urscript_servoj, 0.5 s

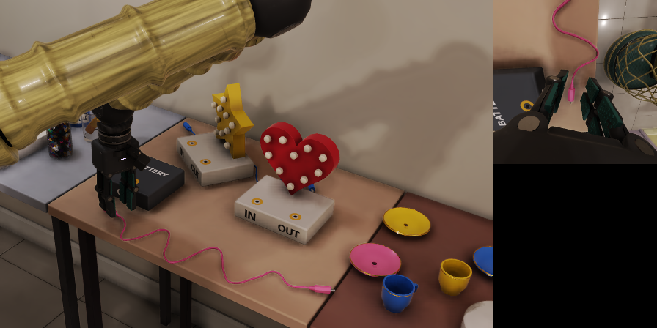R joints 117 41 38 124 -90 -51 11, 583 -195 51, -1 2 -100, -88 47 1, 34. Torso joints 659. Camera -335 -832 819, 80 31 -52, 39 -92 5
servoj([2.0375, 0.7201, 0.6569, 2.1656, -1.5768, -0.8816, 0.1951])
rq_move(176)
set_torso([0.659])

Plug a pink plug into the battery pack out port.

servoj([2.0276, 0.7045, 0.6513, 2.1490, -1.5905, -0.8561, 0.0180])
